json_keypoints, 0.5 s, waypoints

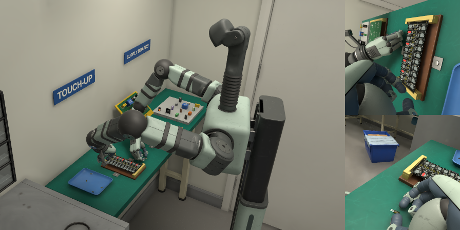R 378 -131 -1, -58 6 -81, 11 99 -1, 4, tips 14 27 91, 15 51 91, 5 36 62, -8 34 55. L 521 31 76, 37 -15 -92, 52 85 7, 4, tips 14 -27 91, 15 -51 92, 5 -37 62, -8 -34 55. Base. Camera 89 1257 1049, 11 -86 -49, -98 -18 8
{"right": {"points": [447.5, -137.9, 96.6, 376.3, -143.0, -0.6, 379.0, -118.9, -0.8], "thumb": [14.2, 26.8, 90.7], "index": [15.3, 51.2, 91.3], "middle": [5.3, 36.3, 62.3], "ring": [-8.2, 33.6, 55.2]}, "left": {"points": [476.4, 49.1, 186.4, 527.1, 41.4, 77.3, 514.6, 20.9, 75.6], "thumb": [14.1, -27.4, 90.6], "index": [15.1, -51.5, 92.1], "middle": [5.1, -36.6, 62.3], "ring": [-8.4, -33.9, 55.2]}, "base": [0.0, 0.0, 0.000]}

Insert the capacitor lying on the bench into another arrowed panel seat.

{"right": {"points": [447.6, -137.9, 96.4, 376.6, -141.0, -0.8, 378.8, -121.1, -1.0], "thumb": [14.3, 33.0, 90.7], "index": [15.7, 42.5, 91.8], "middle": [5.2, 36.4, 61.6], "ring": [-8.2, 33.6, 55.3]}, "left": {"points": [476.4, 49.0, 186.3, 527.2, 41.3, 77.2, 514.6, 20.7, 75.5], "thumb": [14.1, -27.5, 90.6], "index": [15.1, -51.4, 92.0], "middle": [5.1, -36.7, 62.5], "ring": [-8.4, -33.9, 55.3]}, "base": [-0.1, 0.0, 0.000]}
